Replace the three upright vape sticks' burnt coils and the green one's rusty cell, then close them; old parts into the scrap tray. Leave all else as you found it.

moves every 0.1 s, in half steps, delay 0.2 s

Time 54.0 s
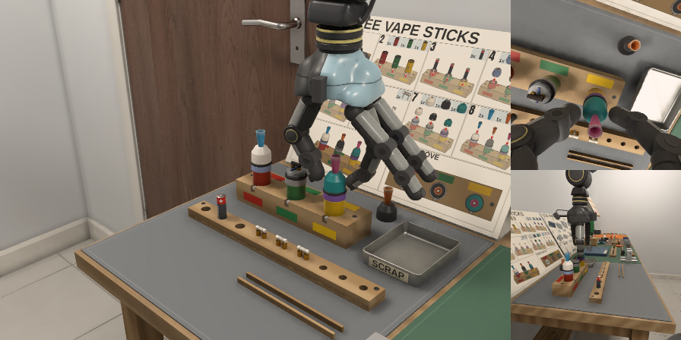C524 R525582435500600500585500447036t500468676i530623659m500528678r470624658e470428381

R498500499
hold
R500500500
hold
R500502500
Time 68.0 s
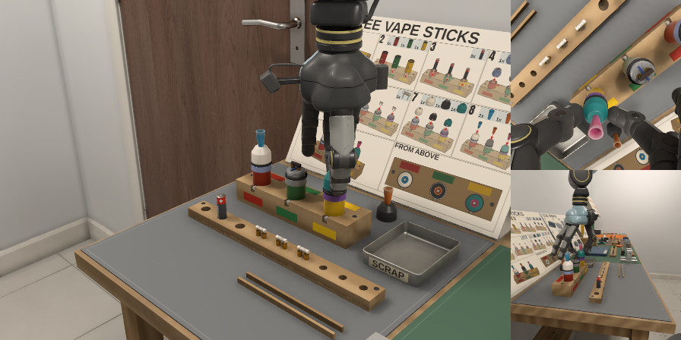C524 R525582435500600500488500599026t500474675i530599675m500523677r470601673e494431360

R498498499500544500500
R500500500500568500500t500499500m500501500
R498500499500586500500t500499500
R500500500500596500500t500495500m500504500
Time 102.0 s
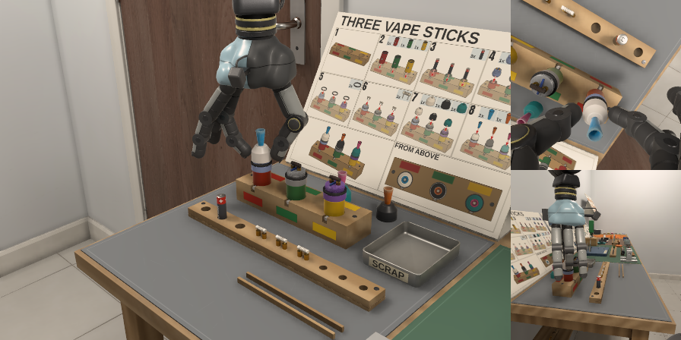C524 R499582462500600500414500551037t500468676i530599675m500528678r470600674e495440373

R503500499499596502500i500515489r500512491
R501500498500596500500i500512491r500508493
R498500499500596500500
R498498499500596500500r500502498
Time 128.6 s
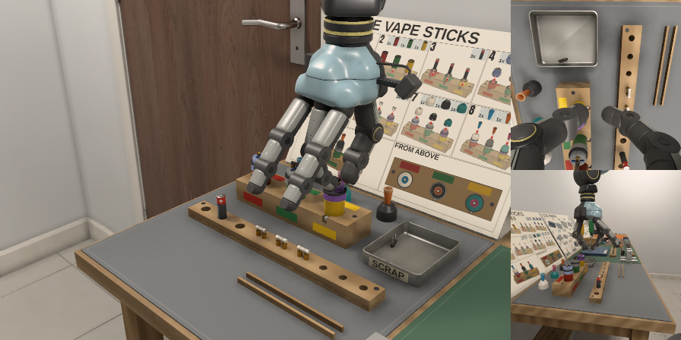C524 R519577425497600498425497433014t500480675i530623659m500517677r470622659e516442332

R419538510503496499500t500502499i500500501m500497499r500498501
R446568507502496501500t500501500i500501500m500499500r500499500
R473568504m500499500
R491550501t500503499i500498501m500496499r500498502
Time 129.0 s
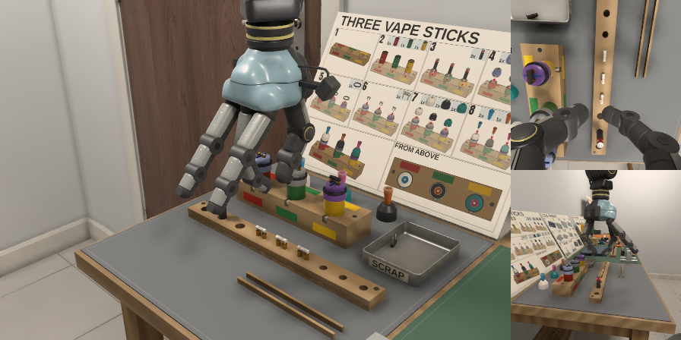C524 R500583428500600500428500431014t500480675i530625657m500516677r470623658e513441341

R498526499t500505498i500493506m500492497r500495504
Rt500499500i500501499m500501500r500501499
Rt500501500i500501499m500499500r500501499
Rt500498501i500504496m500504502r500504497
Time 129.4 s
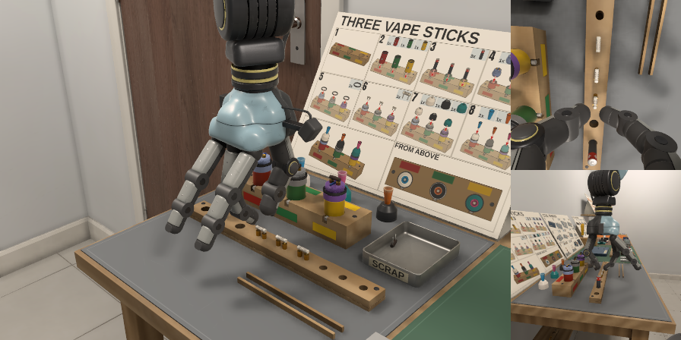C524 R498592428500600500428500430006t500483674i530621660m500511676r470620660e515444345

Ri500502499m500500501
Rt500503499i500497503m500495498r500497503
R501508498t500504499i500493506m500494498r500493506
R501520498t500500501i500501499m500503501r500501499
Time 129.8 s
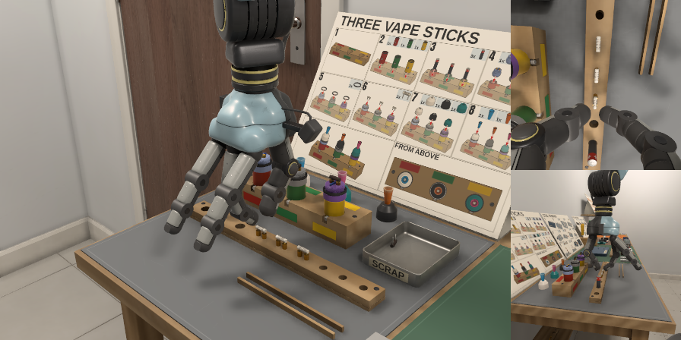C524 R498592428500600500428500430008t500482675i530624658m500513677r470624658e515444345

R499526497
R499524497
R501516498t500502501m500498501
R500508500t500505500m500496500
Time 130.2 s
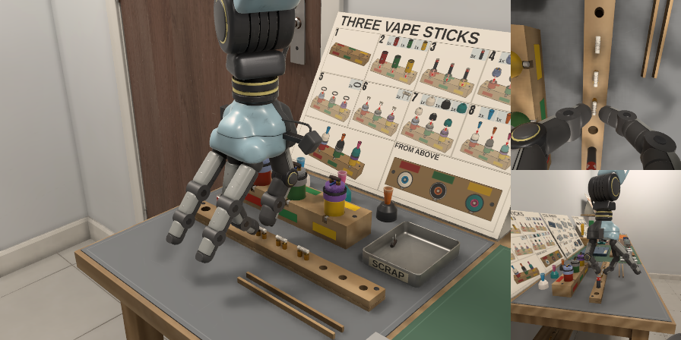C524 R498597428499600500428500430010t500482676i530624657m500515678r470624657e516447347

Rm500495500
Rt500501500m500495500
Rm500495500
Rt500503499i500499501m500498499r500500501
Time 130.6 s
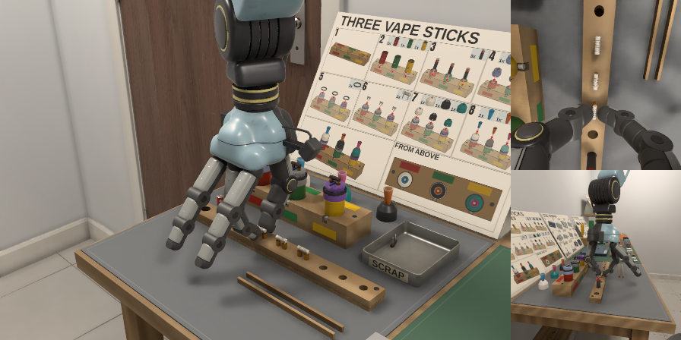C524 R498598428500600500428500430003t500485676i530624657m500511678r470624657e516447348

Rt500506498i500494505m500496497r500495505
Ri500493506r500493506
Rt500507498i500492506m500495498r500492507
Rt500506498i500492506r500494504
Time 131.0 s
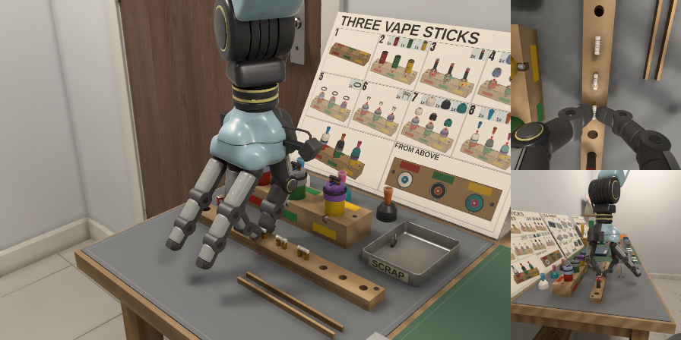C524 R498598428500600500428500430001t500485676i530620661m500510677r470621660e516447348

Ri500492506r500495504
Ri500492505r500496503
Ri500493504r500494504
R500496500i500495503r500497502
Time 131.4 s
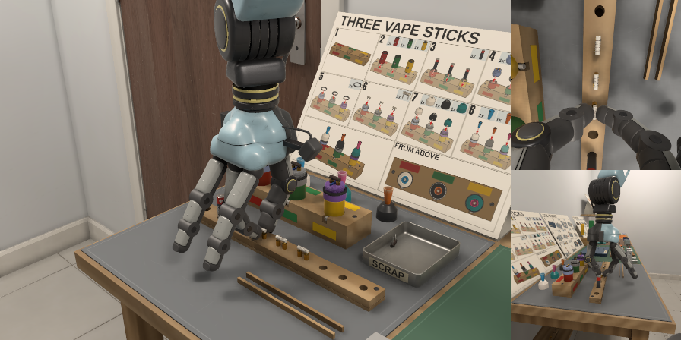C524 R498598428500600500428500430001t500486676i530611668m500510678r470614666e516447348

R500486500r500498501
R499474508r500498501
R500464522
R502458546r500496502
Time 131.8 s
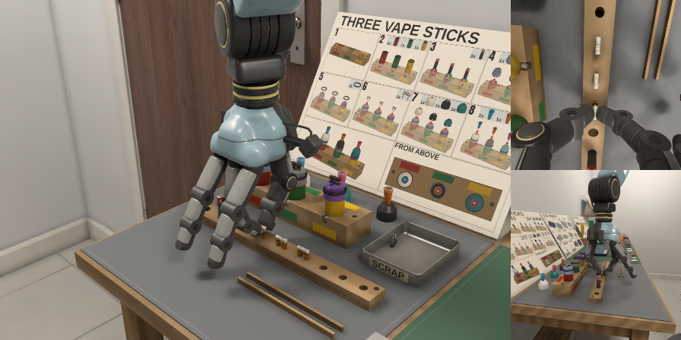C524 R498595429500600500428500430001t500486676i530606670m500510678r470610668e515446347

R501454569e498506523
R502452584e500512534
R503452587e496514539
R503452587e492512542
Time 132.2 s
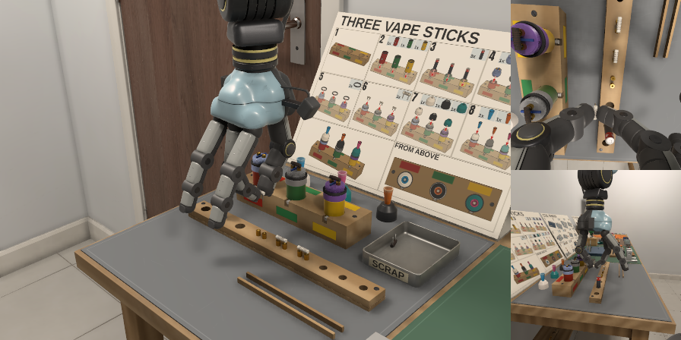C524 R498585442499600500428500430001t500486676i530606671m500510678r470606670e514446351

R502452584e492514542
R502470567
R501502541
R501518520501500498500
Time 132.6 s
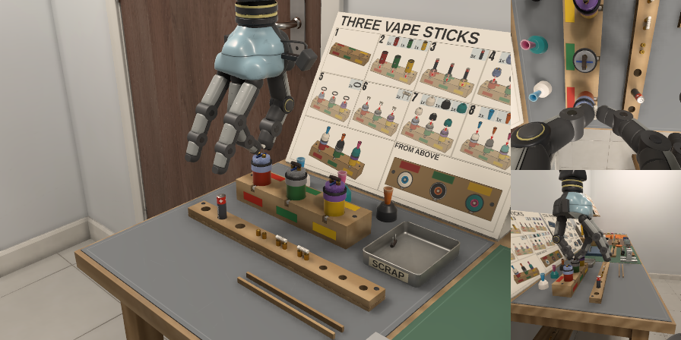C524 R498576460499600500428499430001t500486676i530606671m500510678r470606670e513450360

R502512507
R500502500
hold
hold
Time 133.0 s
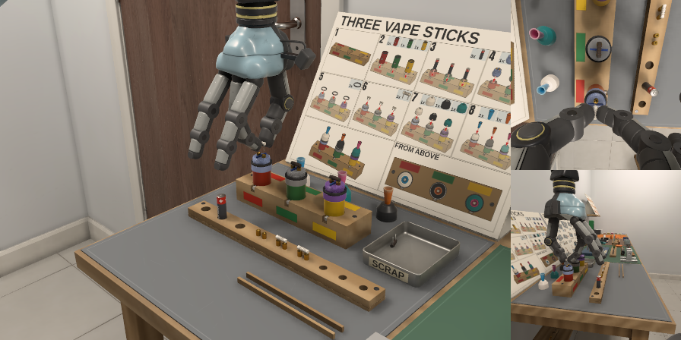C524 R499578462500600500428500430001t500486676i530606671m500510678r470606670e513452363

R498504499
R497508497
R498512499
R500510500
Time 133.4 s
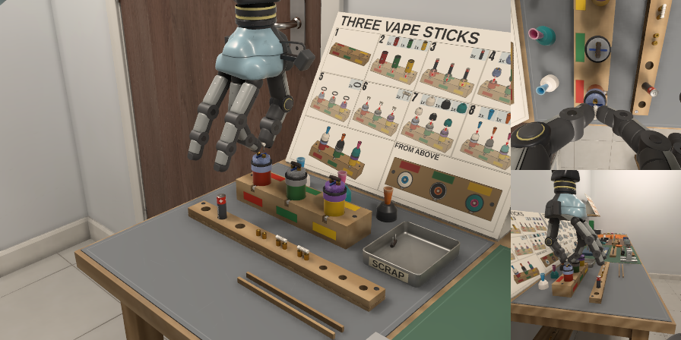C524 R498579462500600500428500430001t500486676i530606671m500510678r470606670e513452363

R500506500
hold
hold
hold
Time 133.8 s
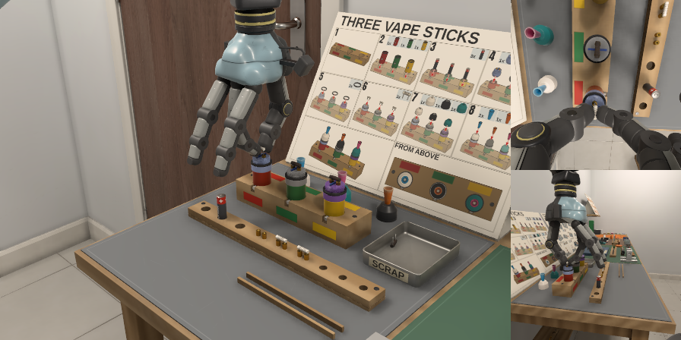C524 R498580462500600500428500430000t500486676i530606671m500510678r470606670e514452364

R501502498t500503499m500496499
Rt500501500m500499500
Rt500499500m500501500
hold
Rt500499499m500502500
hold
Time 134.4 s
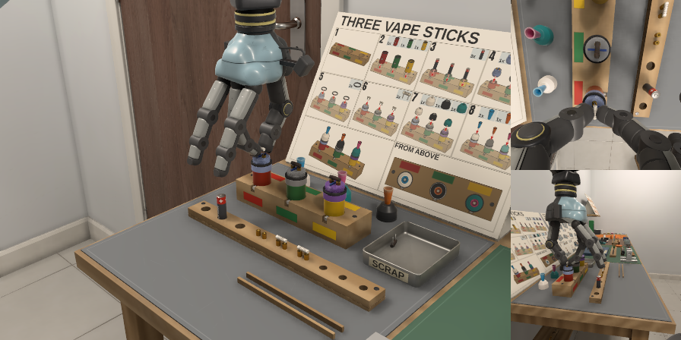C524 R498581462500600500428500430002t500485677i530606671m500510678r470606670e514452363

R500500500t500497500m500504501
Rt500495500i500506496m500508501r500506496
Rt500495500i500512492m500509501r500512492
Rt500498500i500514490m500505500r500513491
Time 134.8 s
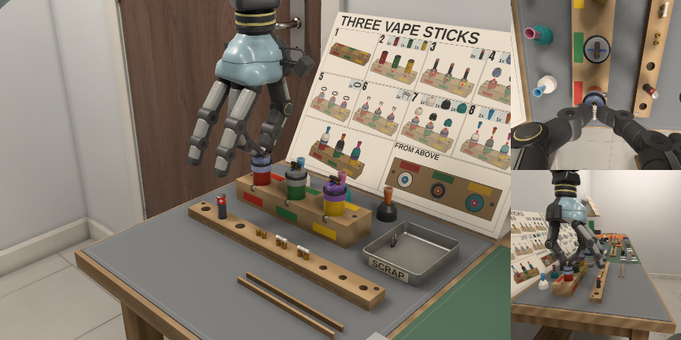C524 R498581462500600500428500430006t500483676i530606671m500512678r470606670e514452363

Ri500512491m500501500r500511492
Ri500508494r500508494
Ri500505496r500505496
R500498500r500503498
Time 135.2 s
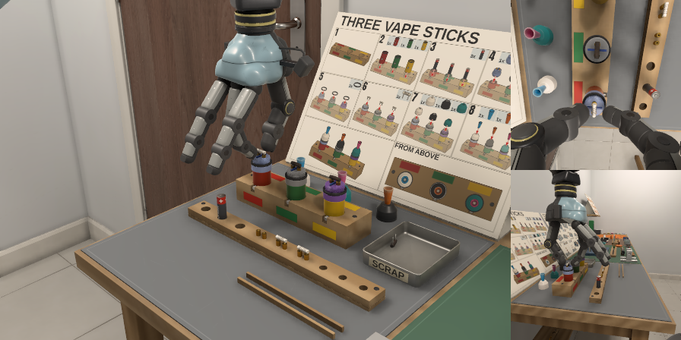C524 R498581462500600500428500430015t500480676i530621660m500518678r470620661e514452363

R503486497500504500500
R509476493500512500500t500499500m500501500
R525478475500542500500
R543490456500572500500
